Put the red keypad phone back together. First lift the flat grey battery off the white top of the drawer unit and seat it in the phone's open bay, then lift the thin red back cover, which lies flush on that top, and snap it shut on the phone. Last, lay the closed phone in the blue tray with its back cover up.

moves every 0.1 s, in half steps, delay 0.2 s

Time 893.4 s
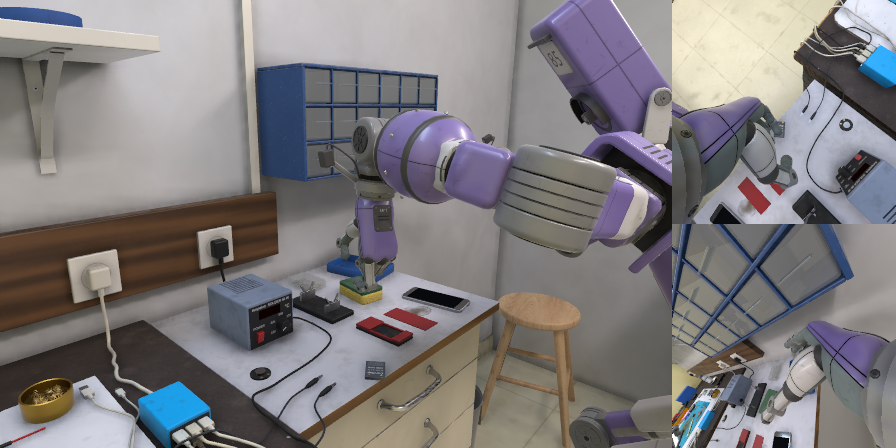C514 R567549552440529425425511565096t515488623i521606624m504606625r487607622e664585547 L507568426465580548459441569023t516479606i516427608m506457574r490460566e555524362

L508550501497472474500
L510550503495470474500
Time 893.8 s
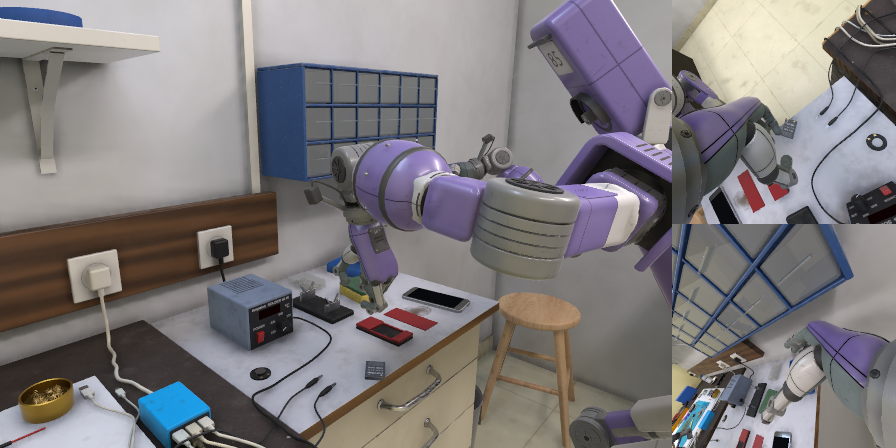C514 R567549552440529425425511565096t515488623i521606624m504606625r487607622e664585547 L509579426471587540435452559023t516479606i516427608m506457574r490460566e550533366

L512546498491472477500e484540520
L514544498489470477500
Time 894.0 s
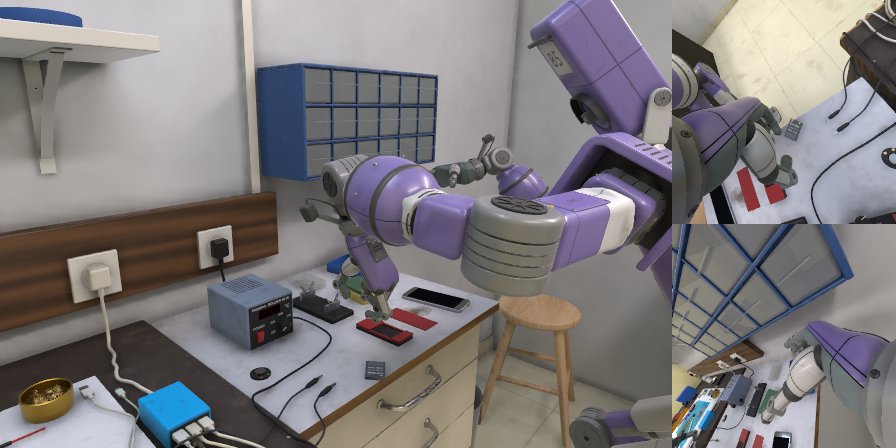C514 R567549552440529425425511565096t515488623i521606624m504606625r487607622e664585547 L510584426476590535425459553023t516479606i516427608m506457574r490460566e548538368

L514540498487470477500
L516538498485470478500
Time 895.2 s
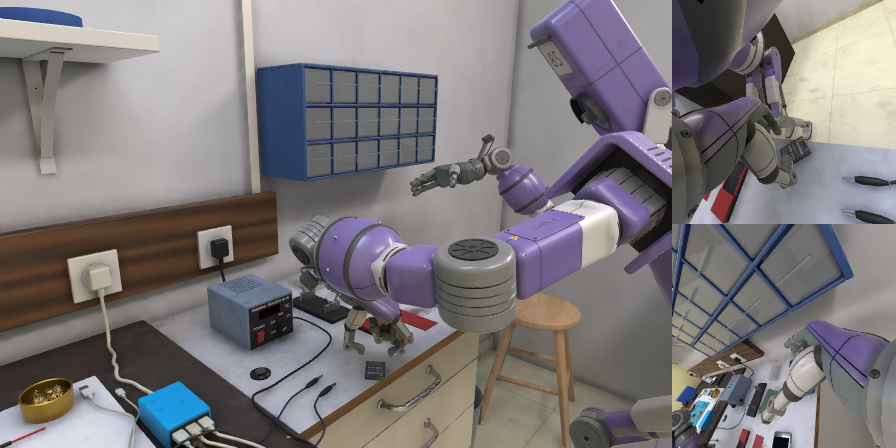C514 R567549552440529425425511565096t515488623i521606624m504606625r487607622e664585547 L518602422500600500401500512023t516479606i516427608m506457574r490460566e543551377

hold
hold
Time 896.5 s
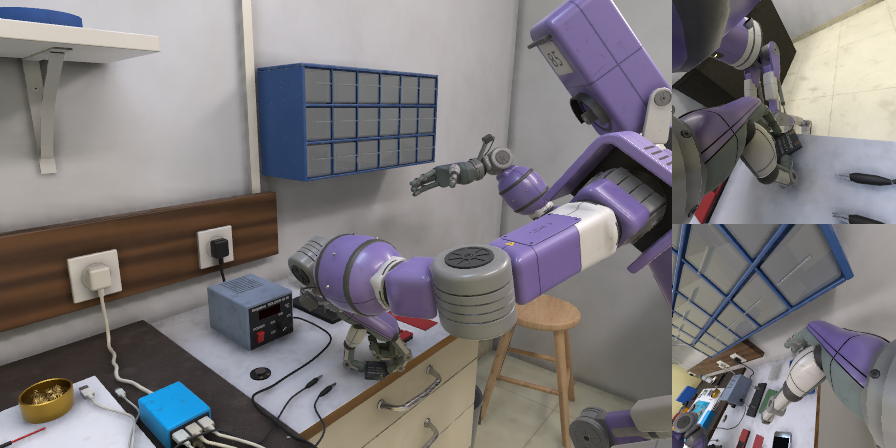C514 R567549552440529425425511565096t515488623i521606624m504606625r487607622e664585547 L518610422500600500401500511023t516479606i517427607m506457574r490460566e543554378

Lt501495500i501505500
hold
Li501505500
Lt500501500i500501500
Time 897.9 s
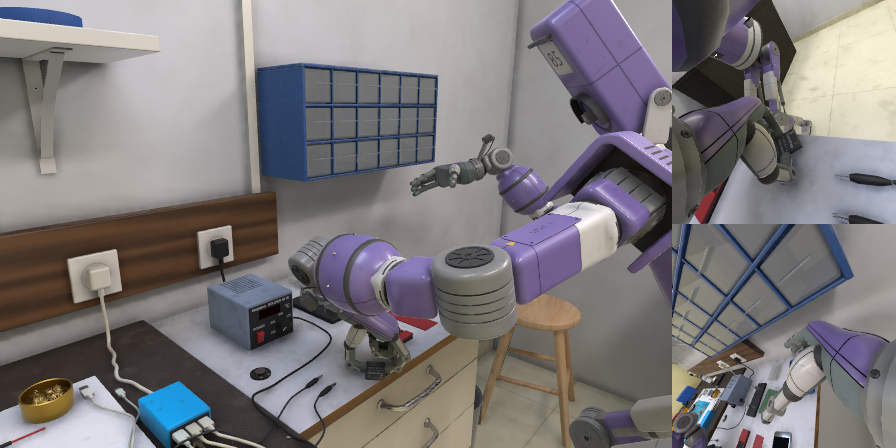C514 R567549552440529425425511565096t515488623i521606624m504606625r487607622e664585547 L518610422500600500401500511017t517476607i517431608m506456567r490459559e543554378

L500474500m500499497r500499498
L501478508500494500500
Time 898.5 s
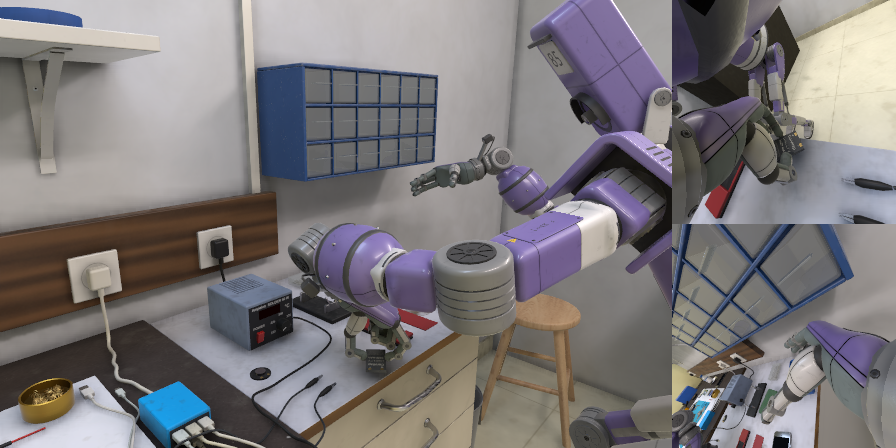C514 R567549552440529425425511565096t515488623i521606624m504606625r487607622e664585547 L518604424500600500400500505018t517476607i517432608m506455563r490458556e543552377

L512488549502462500500
L512494549502464500500
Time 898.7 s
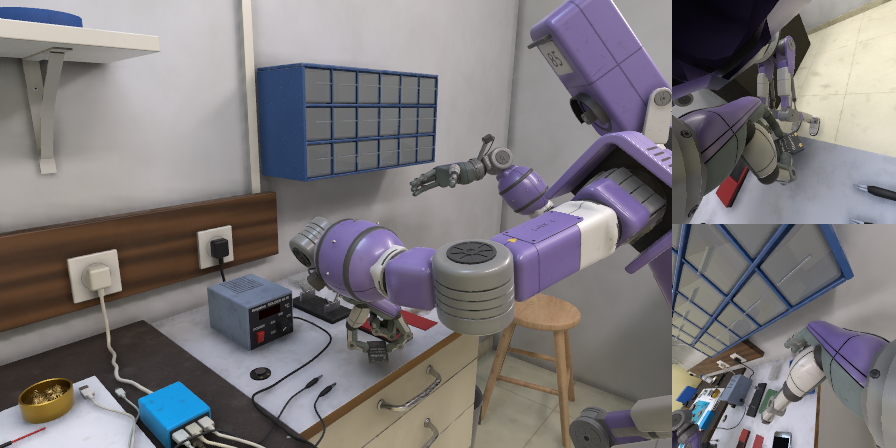C514 R567549552440529425425511565096t515488623i521606624m504606625r487607622e664585547 L520602428500600499400500493018t517476607i517432608m506455563r490458556e543552378

L512496547500462500500
L514498547500462500500
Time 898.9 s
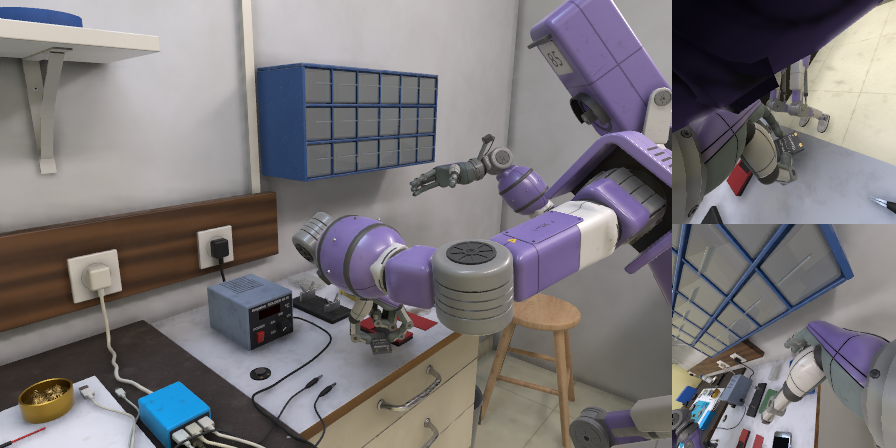C514 R567549552440529425425511565096t515488623i521606624m504606625r487607622e664585547 L521601435500600500403500476018t517476607i517432608m506455563r490458556e543553378

L512500545502462500500
L512502547502462500500
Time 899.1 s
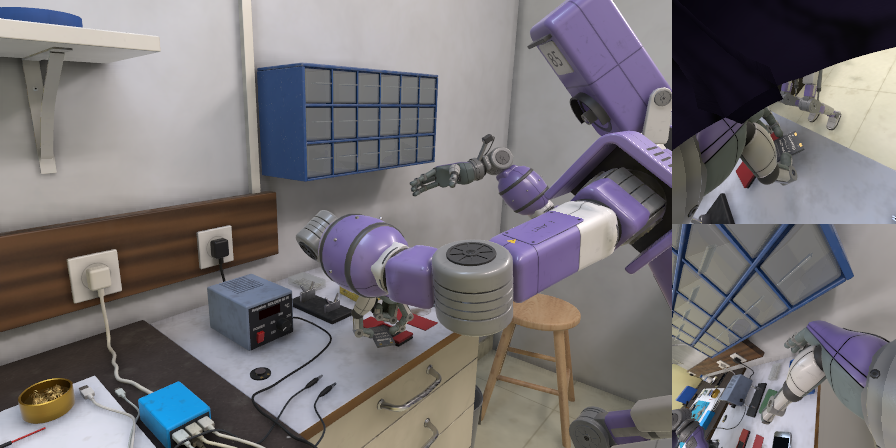C514 R567549552440529425425511565096t515488623i521606624m504606625r487607622e664585547 L522600438500600499406500467018t517476607i517432608m506455563r490458556e543553378

L512504547502464500500
L512504547500464500500
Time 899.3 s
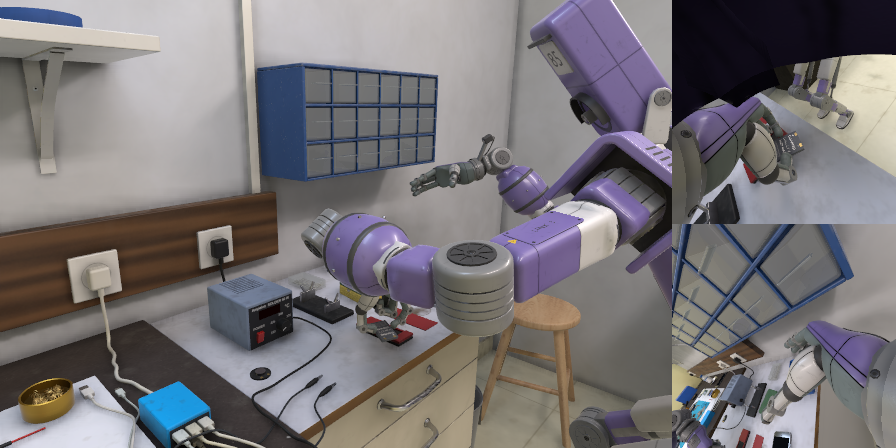C514 R567549552440529425425511565096t515488623i521606624m504606625r487607622e664585547 L523600443500600500411500454018t517476607i517432608m506455563r490458556e543553377

L512504545500466500500
L510504533502472500500
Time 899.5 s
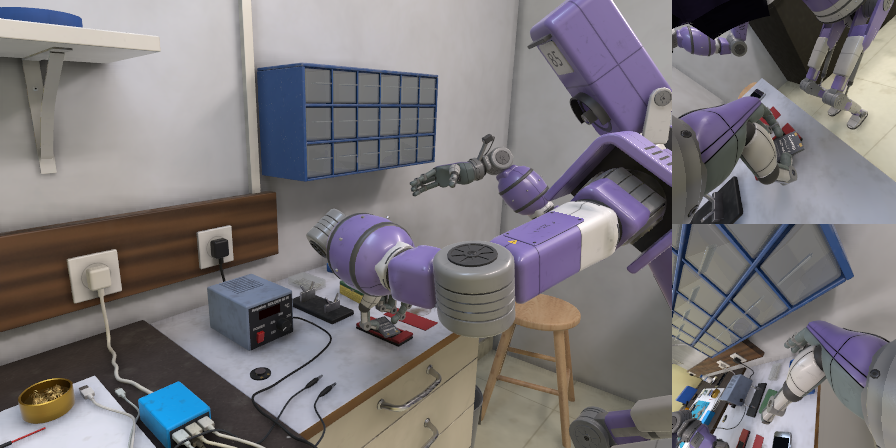C514 R567549552440529425425511565096t515488623i521606624m504606625r487607622e664585547 L525601448500600500418500443018t517476607i517432608m506455563r490458556e543553377

L507502521502482500500
L503500510500492500500
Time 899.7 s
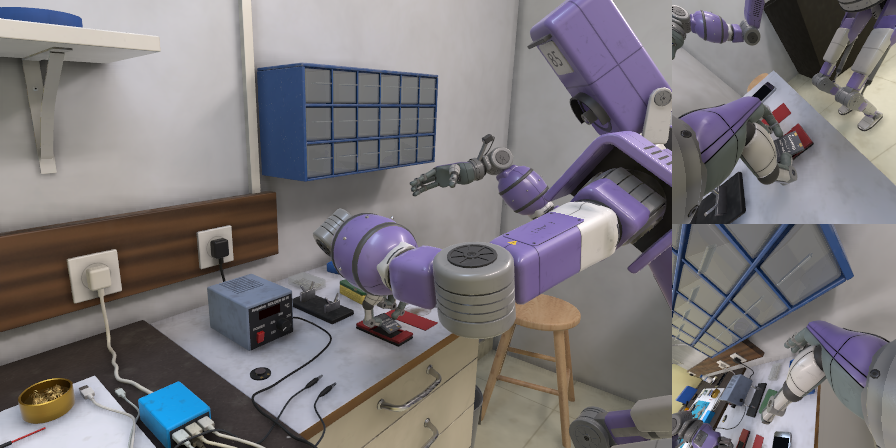C514 R567549552440529425425511565096t515488623i521606624m504606625r487607622e664585547 L526601452500600500425500434018t517476607i517432608m506455563r490458556e543553377

L501500506500496500500
hold
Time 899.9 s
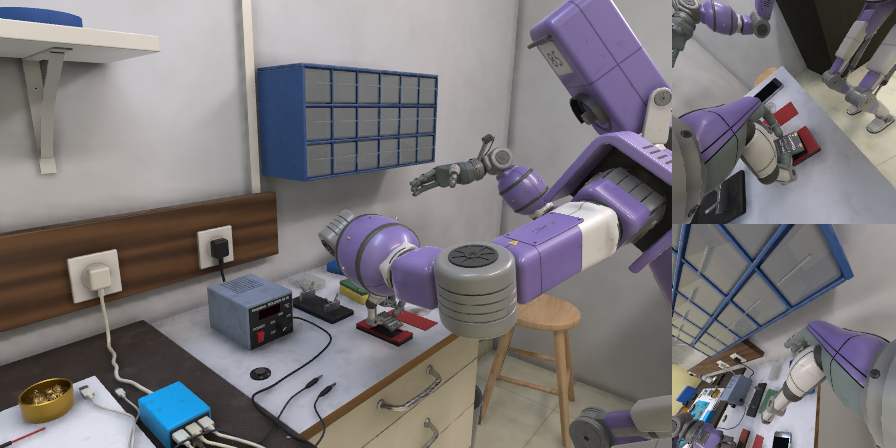C514 R567549552440529425425511565096t515488623i521606624m504606625r487607622e664585547 L526601454500600500429500430018t517476607i517432608m506455563r490458556e544553377

hold
hold
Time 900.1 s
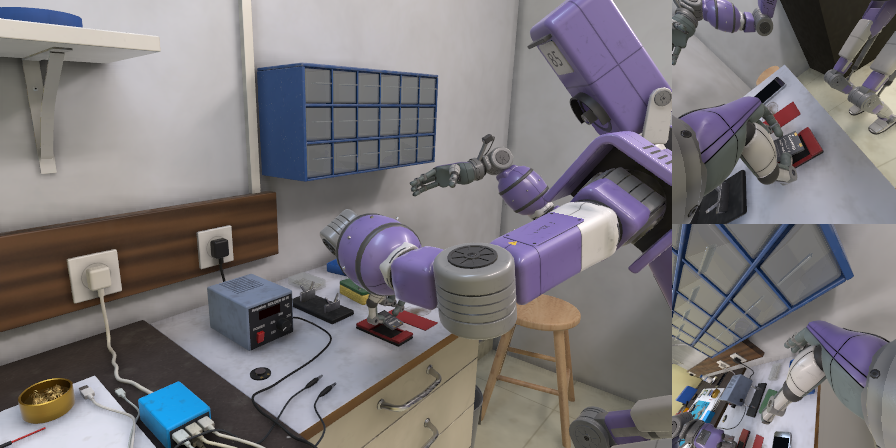C514 R567549552440529425425511565096t515488623i521606624m504606625r487607622e664585547 L526601454500600500430500429018t517476607i517432608m506455563r490458556e544553377

L500500502
hold
hold
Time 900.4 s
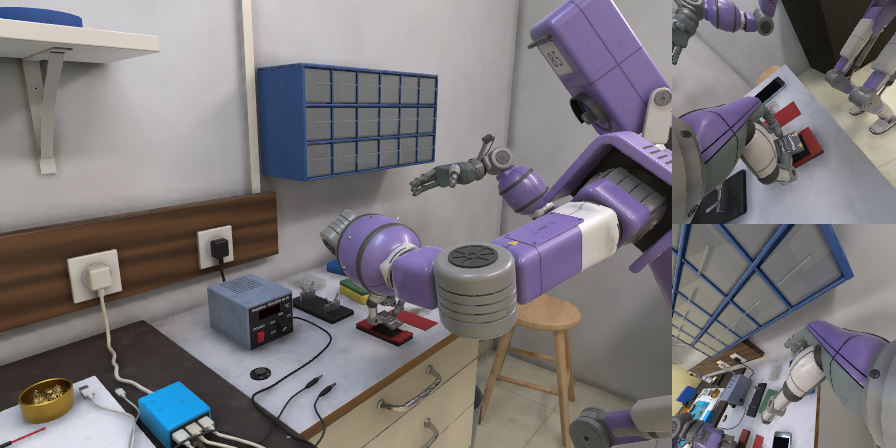C514 R567549552440529425425511565096t515488623i521606624m504606625r487607622e664585547 L526601455500600500430500429018t517476607i517432608m506455563r490458556e544553377

hold
L500512500
L500524500
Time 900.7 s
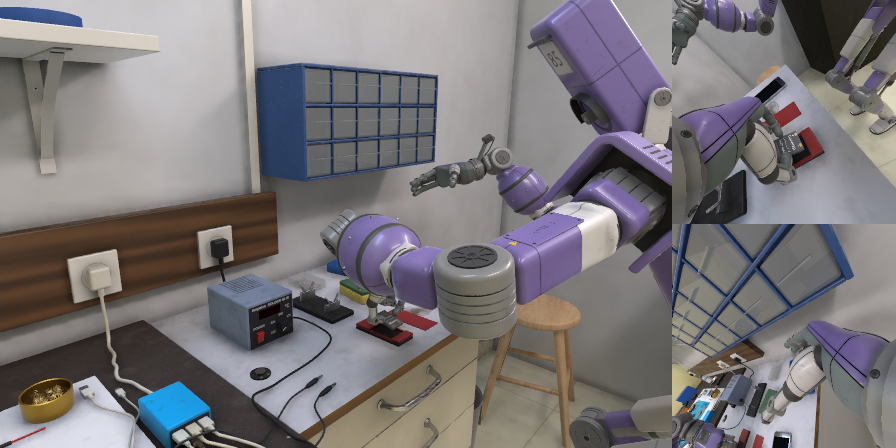C514 R567549552440529425425511565096t515488623i521606624m504606625r487607622e664585547 L527601455500600500430500429018t517476607i517432608m506455563r490458556e544554377

L500526500
L498522500
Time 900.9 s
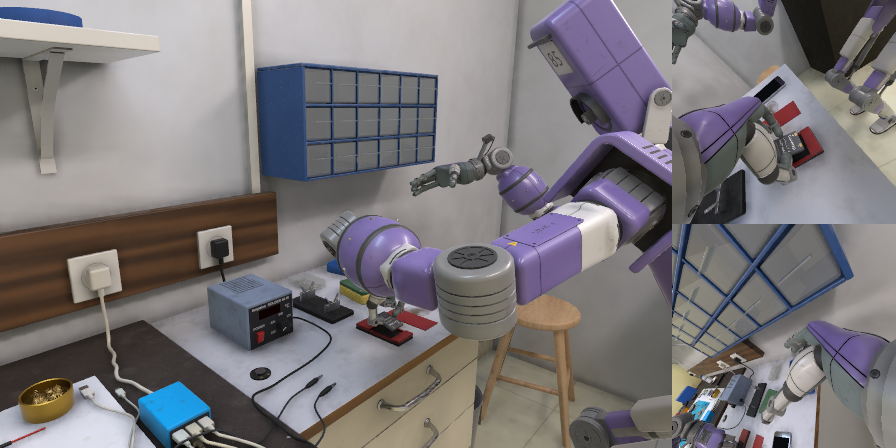C514 R567549552440529425425511565096t515488623i521606624m504606625r487607622e664585547 L527604455500600500430500429018t517476607i517432608m506455563r490458556e544554377

L500518500
L500512500
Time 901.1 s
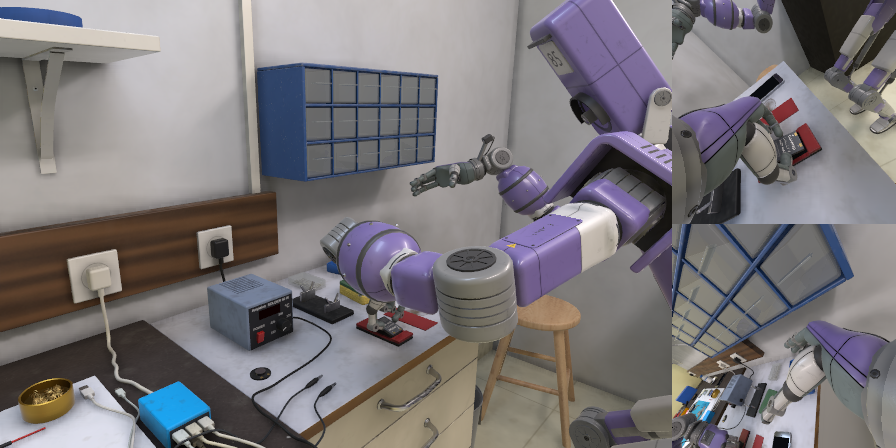C514 R567549552440529425425511565096t515488623i521606624m504606625r487607622e664585547 L526606455500600500430500429018t517476607i517432608m506455563r490458556e544555378

L500506500
Lt500496499i500503499r500499500
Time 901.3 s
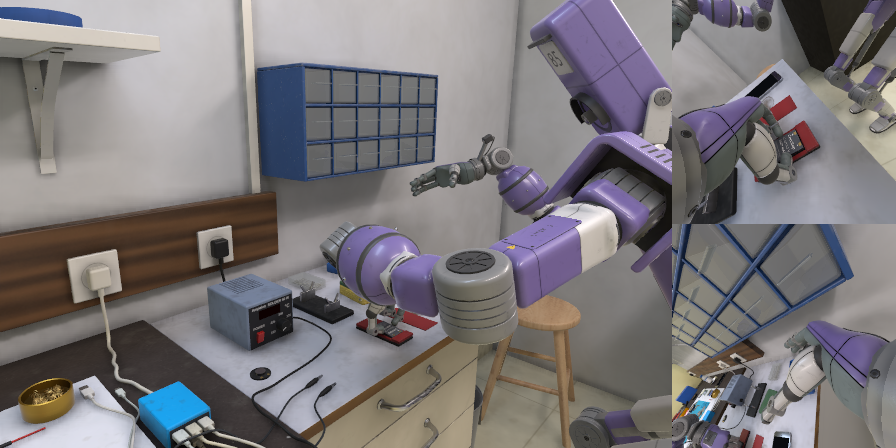C514 R567549552440529425425511565096t515488623i521606624m504606625r487607622e664585547 L526608455500600500430500429018t517476607i517432608m506455563r490458556e544555378

L500502502t500499500i500501500r500499500
Lt500501500i500499500r500501500
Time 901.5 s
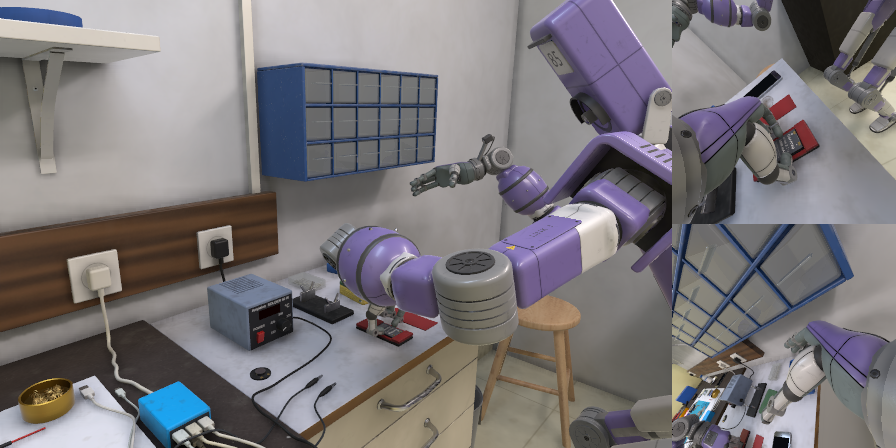C514 R567549552440529425425511565096t515488623i521606624m504606625r487607622e664585547 L526608455500600500430500429018t517476607i517432608m506455563r490457556e544556378

Lt500502500i500498500r500501500
Lt500503500i500497500
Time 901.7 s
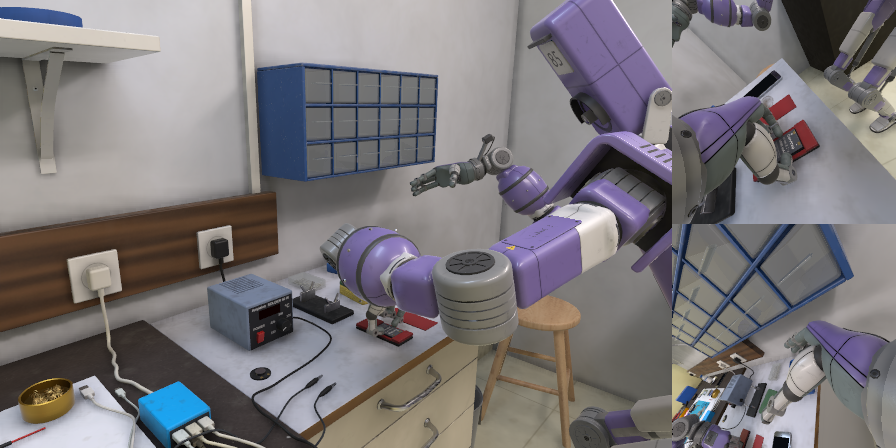C514 R567549552440529425425511565096t515488623i521606624m504606625r487607622e664585547 L526608455500600500430500429018t517476607i517432608m506455563r490457556e544556378

Lt500503500i500497500
Li500497500
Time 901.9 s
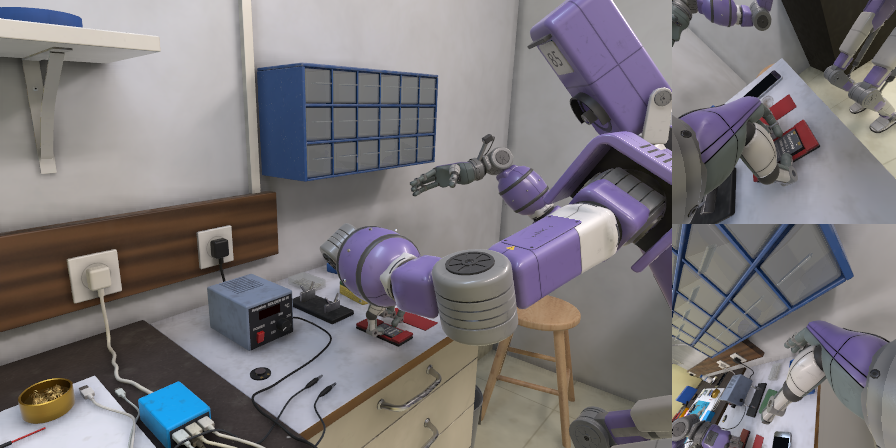C514 R567549552440529425425511565096t515488623i521606624m504606625r487607622e664585547 L526608455500600500430500429020t517478607i517430607m506455563r490458556e544556378

Lt499502500
Li499498501
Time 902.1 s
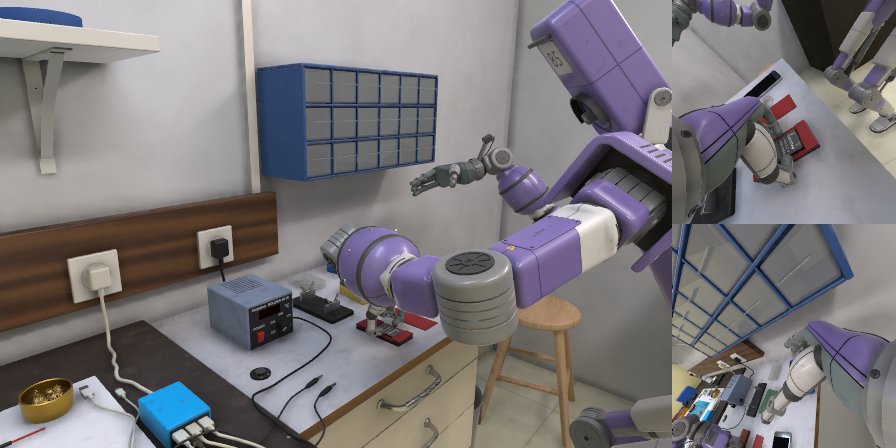C514 R567549552440529425425511565096t515488623i521606624m504606625r487607622e664585547 L526608455500600500430500429023t517480607i517428607m506455563r490458556e544556378

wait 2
L500492500t500501500i499495501m500501504r500501504
L502484500i499494500m500500506r500501505
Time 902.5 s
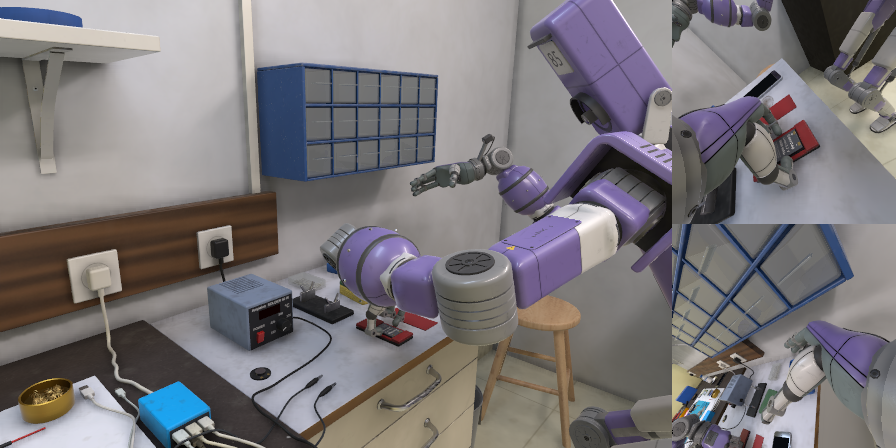C514 R567549552440529425425511565096t515488623i521606624m504606625r487607622e664585547 L526608455500600500430500429024t516481607i517428608m506455563r490458556e544556378

L507476509t500505502i499493501m500500506r500502506
L515476520i499497501m500500506r500501506
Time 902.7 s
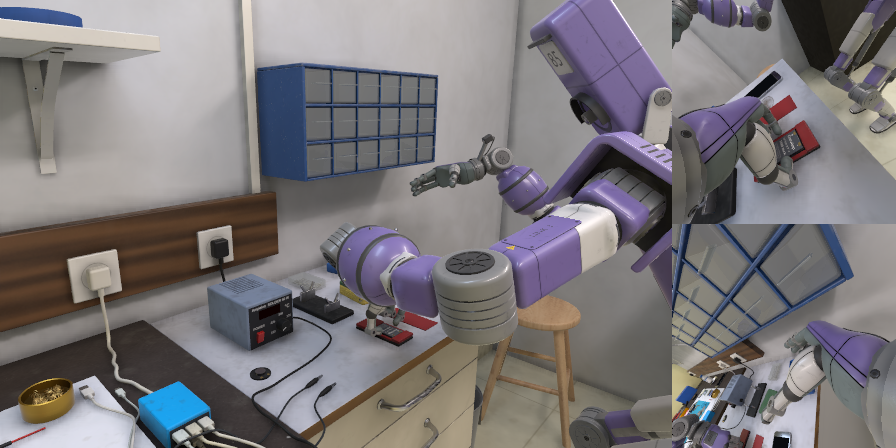C514 R567549552440529425425511565096t515488623i521606624m504606625r487607622e664585547 L527606455500600500430500429027t516481607i516424608m506456567r490459559e544555378

L529478537i500499501m500501505
L541484549
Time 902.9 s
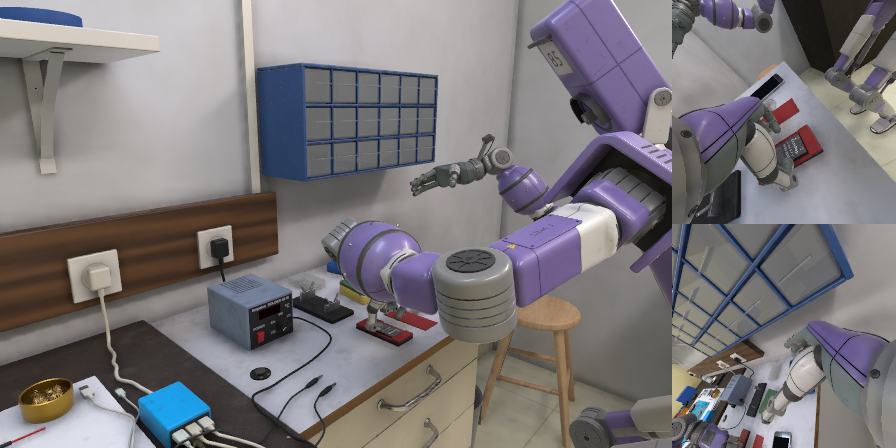C514 R567549552440529425425511565096t515488623i521606624m504606625r487607622e664585547 L528604457500600500430500429032t516485608i515420609m506456570r490460563e543555378

L550492560m500500502r500500501
L548500560
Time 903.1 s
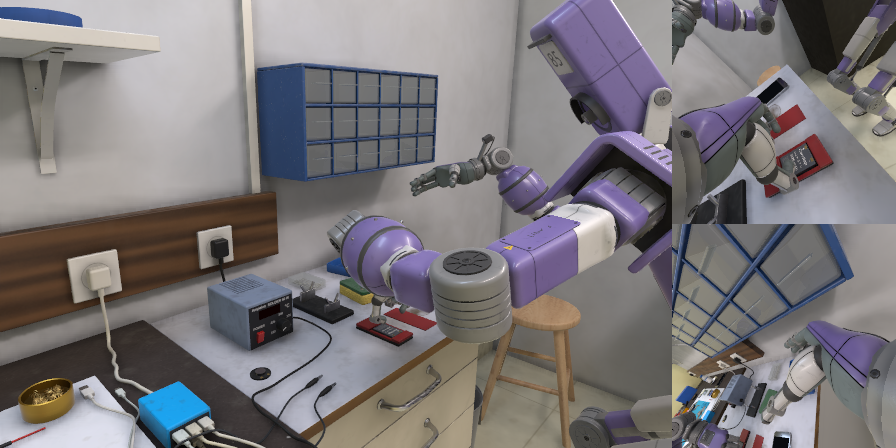C514 R567549552440529425425511565096t515488623i521606624m504606625r487607622e664585547 L532602461500600500430500429032t516486609i516421609m506457573r490460565e542557381

L536504544
L524504527
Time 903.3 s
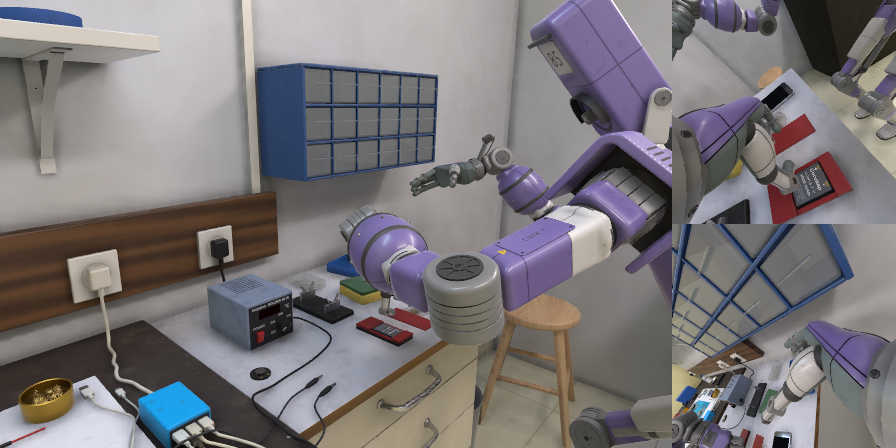C514 R567549552440529425425511565096t515488623i521606624m504606625r487607622e664585547 L537602468500600500429500429032t516486609i516421609m506457574r490460566e541560385

L512502515
L505500507
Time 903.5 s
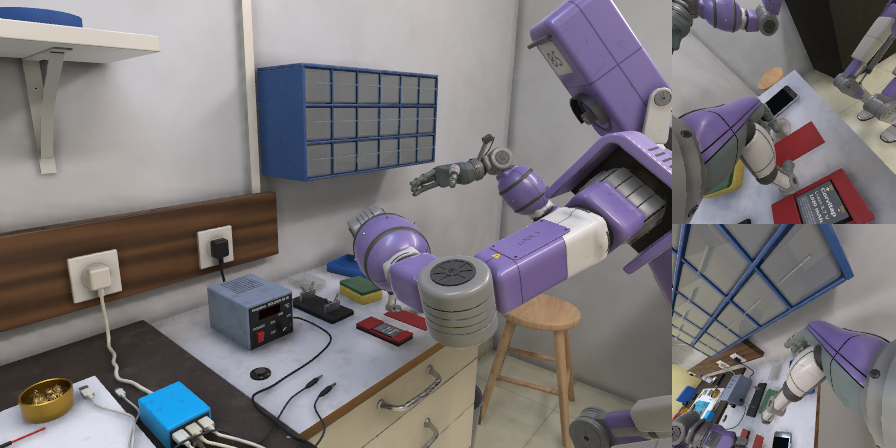C514 R567549552440529425425511565096t515488623i521606624m504606625r487607622e664585547 L540602471500600500430500429032t516486609i516421609m506457574r490460566e541562387

L502500504
hold
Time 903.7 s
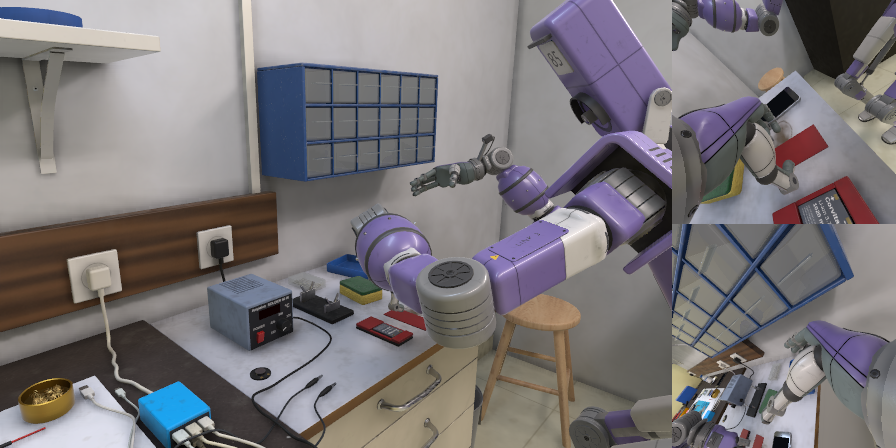C514 R567549552440529425425511565096t515488623i521606624m504606625r487607622e664585547 L540602472500600500430500429032t516486609i516421609m506457574r490460566e541562388

hold
hold
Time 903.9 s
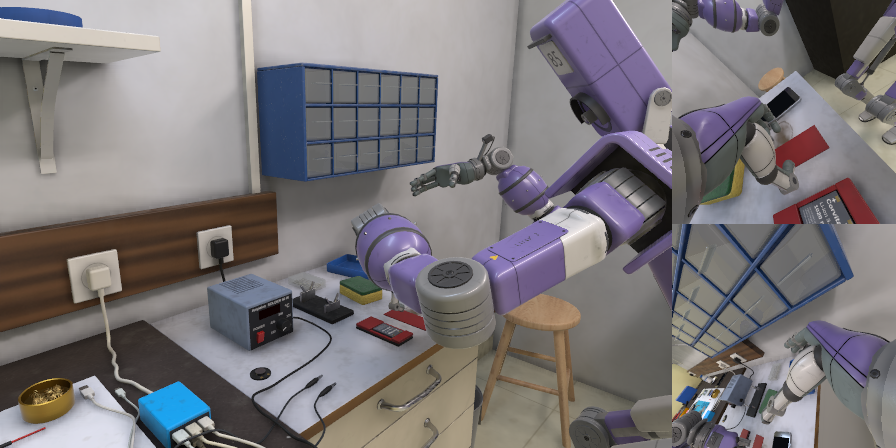C514 R567549552440529425425511565096t515488623i521606624m504606625r487607622e664585547 L541602472500600500430500429032t516486609i516421609m506457574r490460566e541562388

hold
L500518500
L500534500
L502538500
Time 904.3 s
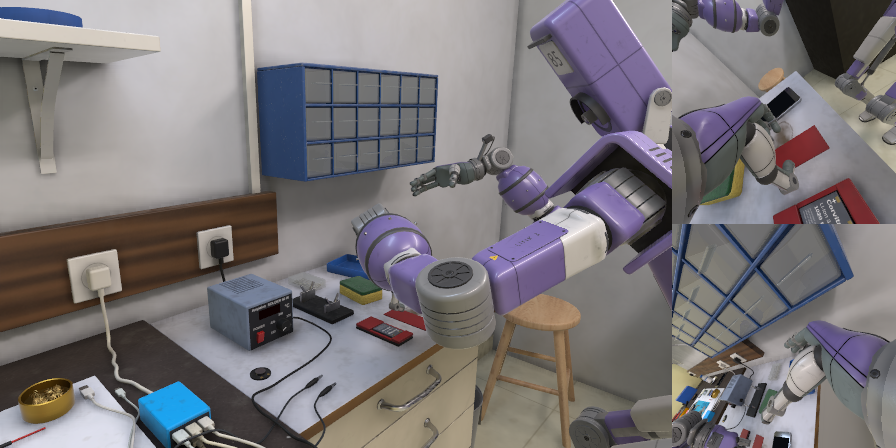C514 R567549552440529425425511565096t515488623i521606624m504606625r487607622e664585547 L540603472500600500430500429032t516486609i516421609m506457574r490460566e541563388

L500530500
L500520500
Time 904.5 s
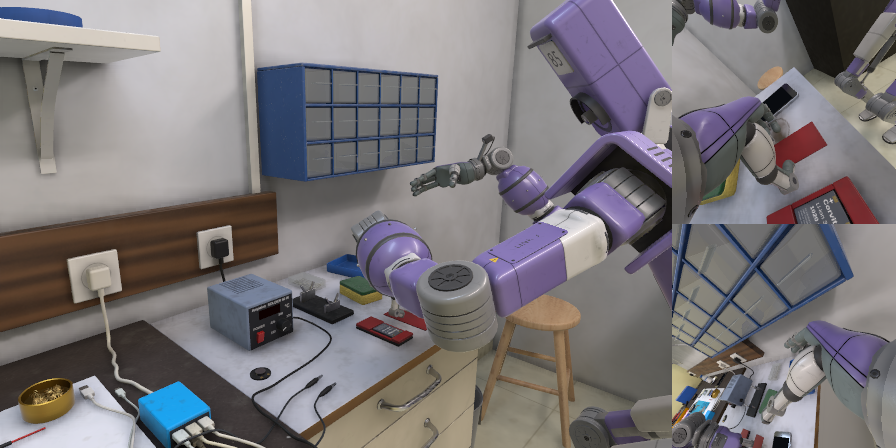C514 R567549552440529425425511565096t515488623i521606624m504606625r487607622e664585547 L541608472500600500430500429032t516486609i516421609m506457574r490460566e542564388

L500512498
L500508500
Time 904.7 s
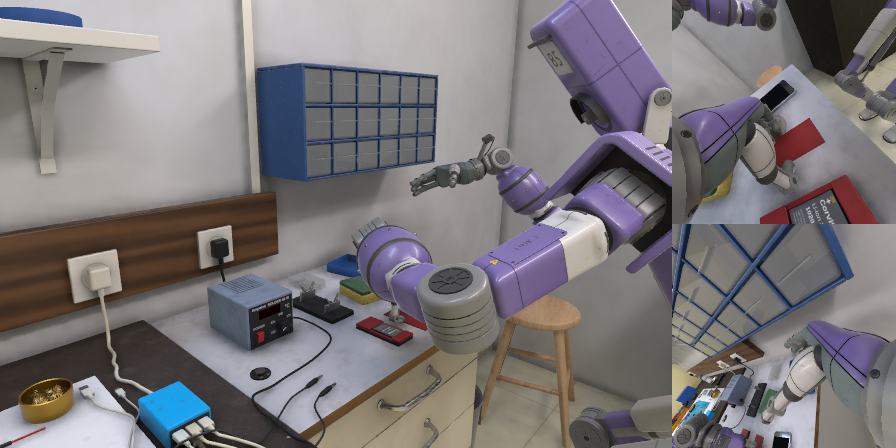C514 R567549552440529425425511565096t515488623i521606624m504606625r487607622e664585547 L541610472500600500430500429032t516486609i516421609m506457574r490460566e542565388

hold
L500506500500500500500t500497498i500503498
Lt500495498i500505499
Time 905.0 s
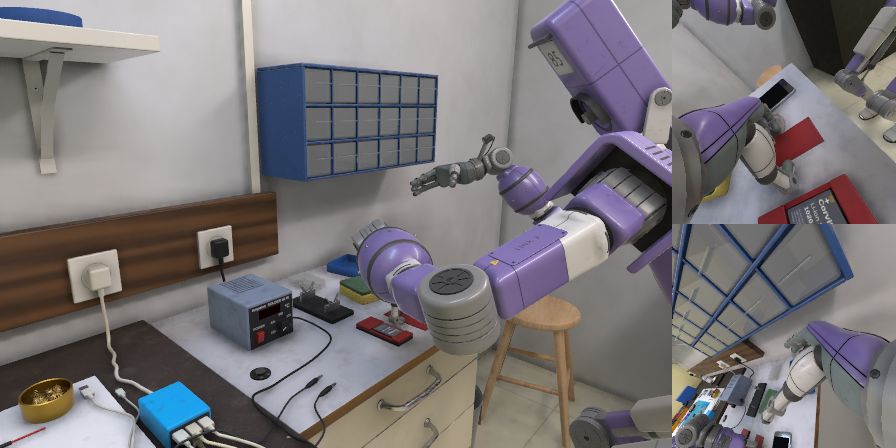C514 R567549552440529425425511565096t515488623i521606624m504606625r487607622e664585547 L541610472500600500430500429032t516486608i516421609m506457574r490460566e542565388

hold
Lt501495499i501505500
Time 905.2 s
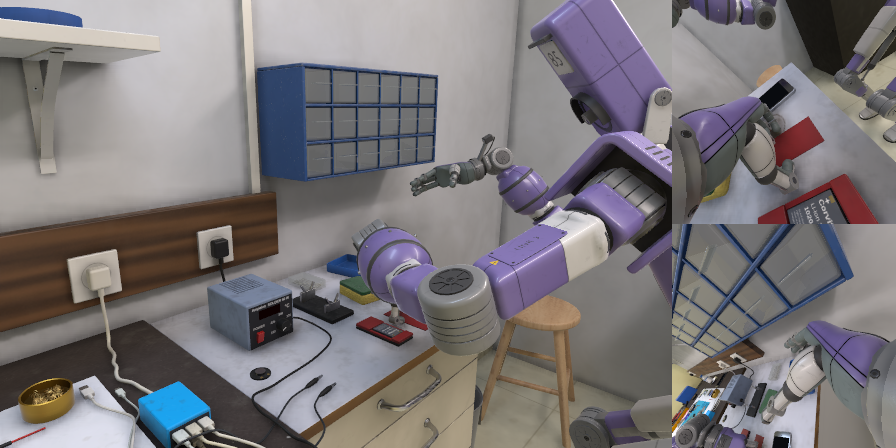C514 R567549552440529425425511565096t515488623i521606624m504606625r487607622e664585547 L541610472500600500430500429027t516482606i516424607m506457574r490460566e542565387

Lt500499500i500501500
Lt500498499i500503499m500500499
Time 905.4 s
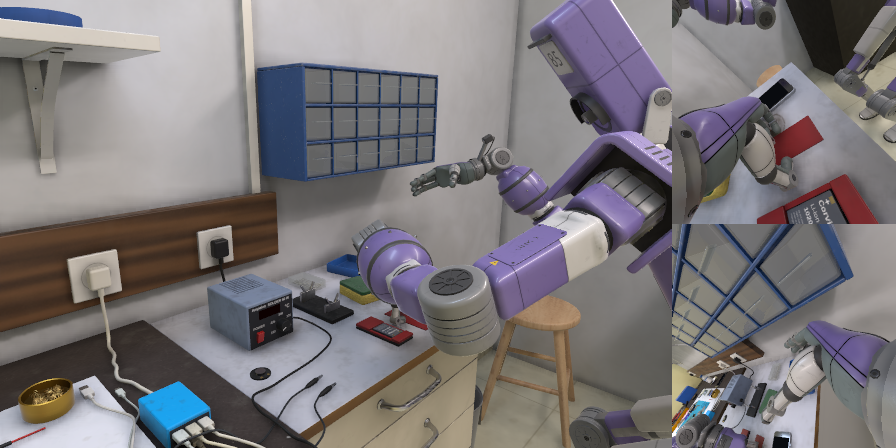C514 R567549552440529425425511565096t515488623i521606624m504606625r487607622e664585547 L541610472500600500430500429027t517482606i516424607m506457574r490460566e542565387

Lt500495499i501505499m500500497r500500497
hold
L500502498m500500497r500500497
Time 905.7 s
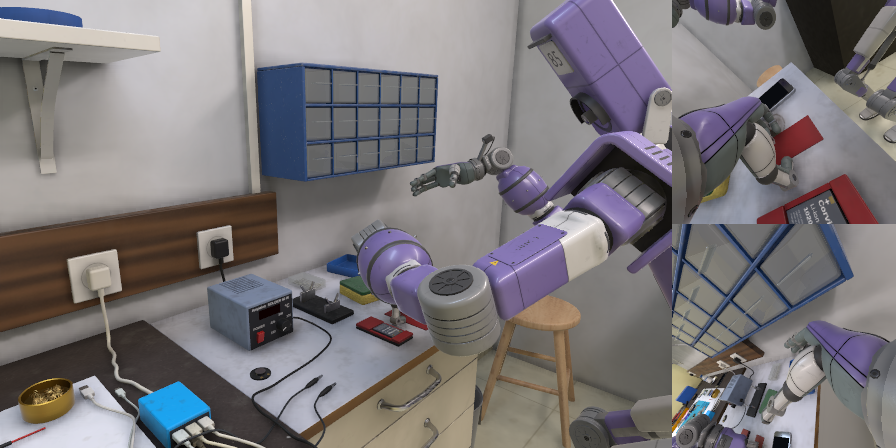C514 R567549552440529425425511565096t515488623i521606624m504606625r487607622e664585547 L541610472500600500430500429026t517481606i516424607m506456573r490460565e542565387

Lm500500497r500500497
Lm500500497
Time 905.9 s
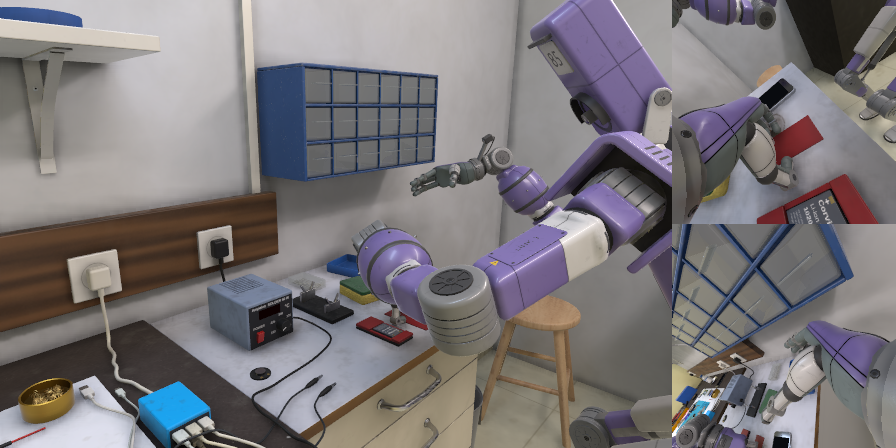C514 R567549552440529425425511565096t515488623i521606624m504606625r487607622e664585547 L541610472500600500430500429026t517481606i516424607m506456571r490460563e542565387

Lm500500497r500500497
hold
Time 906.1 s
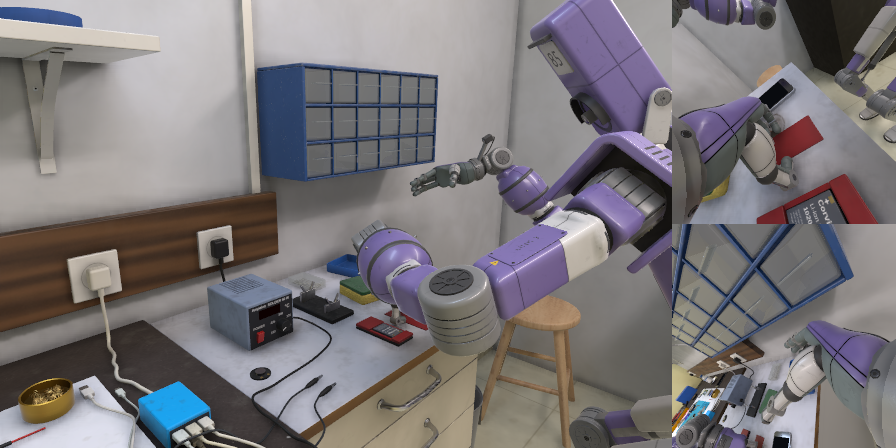C514 R567549552440529425425511565096t515488623i521606624m504606625r487607622e664585547 L541610472500600500430500429026t517481606i516424607m506456569r490460561e542565387

Lm500500497r500499497
L500494498
L500486498m500500497r500499498
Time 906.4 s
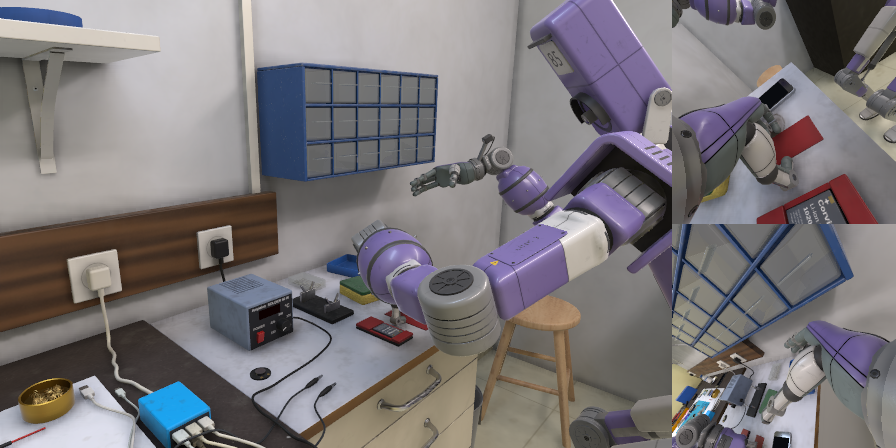C514 R567549552440529425425511565096t515488623i521606624m504606625r487607622e664585547 L541610472500600500430500429026t517481606i516424607m506456567r490460559e542565387

L500476500
L500472500
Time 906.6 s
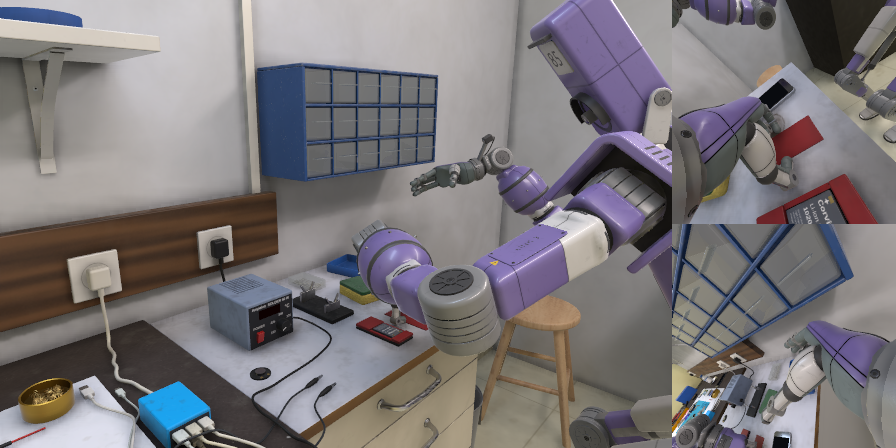C514 R567549552440529425425511565096t515488623i521606624m504606625r487607622e664585547 L541609472500600500430500429026t516481607i517424608m506456565r490459557e542564387

L493472493m500499499r500498499
L484474484
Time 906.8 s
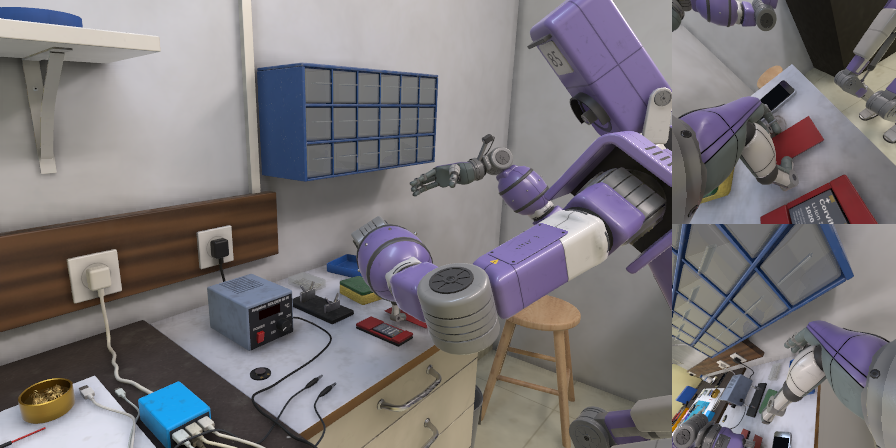C514 R567549552440529425425511565096t515488623i521606624m504606625r487607622e664585547 L541607472500600500430500429026t516481607i517424608m506456564r490459557e541563387

L468472470
L454472455
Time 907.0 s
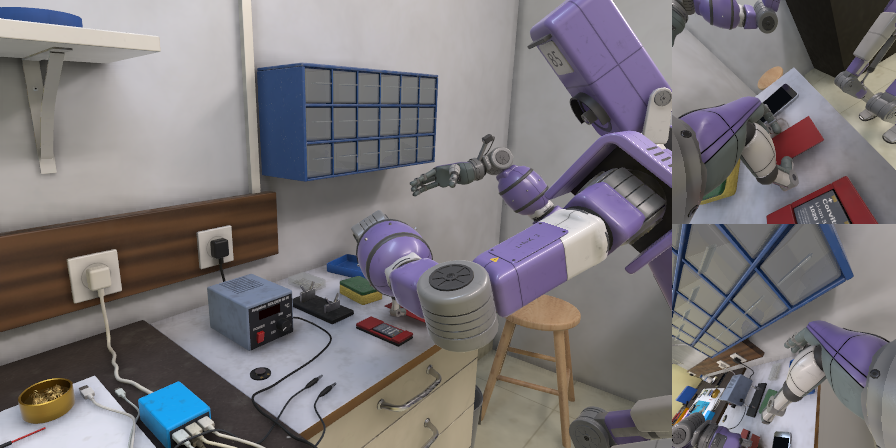C514 R567549552440529425425511565096t515488623i521606624m504606625r487607622e664585547 L540604471500600500430500429027t516481607i517424608m506456563r490458556e541562386

L445482447
L444496443
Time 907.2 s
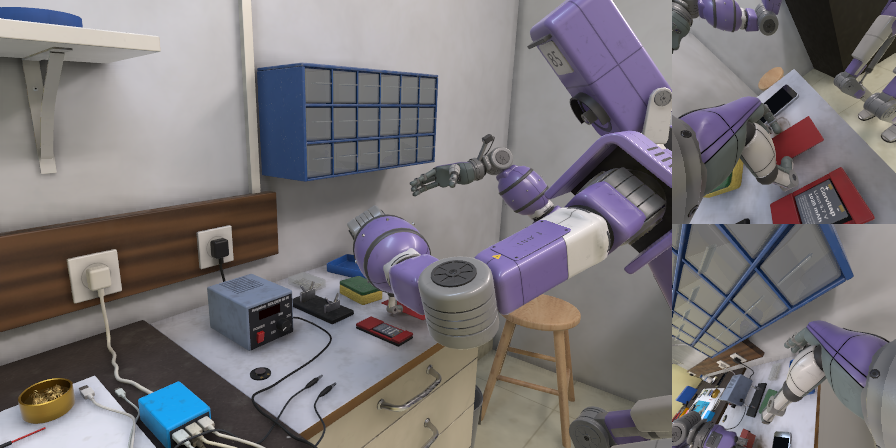C514 R567549552440529425425511565096t515488623i521606624m504606625r487607622e664585547 L536601468500600500430500429027t516481607i517424608m506455563r490457556e541559384

L456504455
L470504470
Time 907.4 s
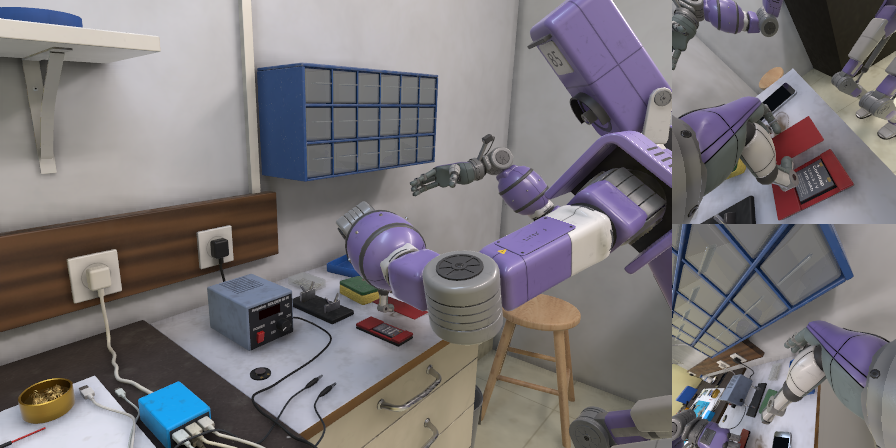C514 R567549552440529425425511565096t515488623i521606624m504606625r487607622e664585547 L529600461500600501430500429027t516481607i517424608m506455563r490457556e542557381

L484504486
L493502493
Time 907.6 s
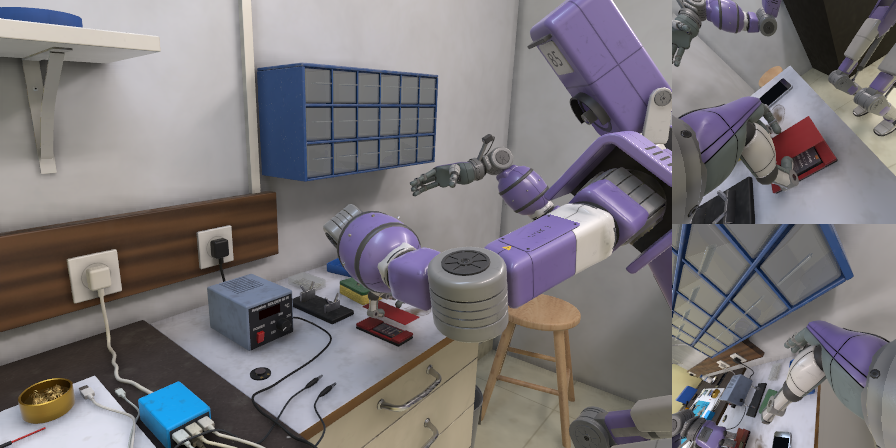C514 R567549552440529425425511565096t515488623i521606624m504606625r487607622e664585547 L526600458500600500430501429027t516481607i517424608m506455563r490457556e543555380

hold
hold
